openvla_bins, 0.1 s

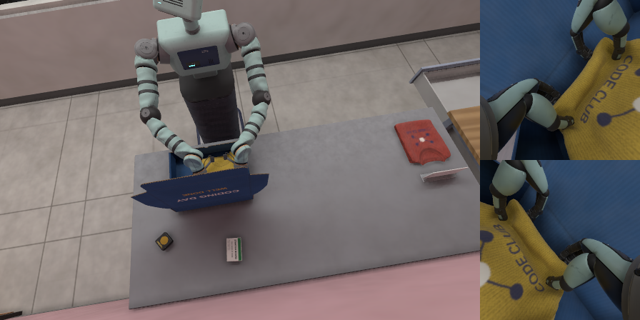R -130 161 1088, 15 58 80, 37 72 -59, 29, tips 12 19 104, 18 60 105, 3 60 105. L -9 139 1091, 4 60 80, 9 -80 60, 28, tips 13 -19 105, 18 -59 106, 4 -60 105. Base. Camera 1889, -6 -40 -92

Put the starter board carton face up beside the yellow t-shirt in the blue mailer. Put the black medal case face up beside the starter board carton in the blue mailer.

128 127 126 123 130 128 91 128 128 128 128 128 128 128 128 128 128 127 127 122 128 128 90 128 128 128 128 128 128 128 128 128 128 128 128
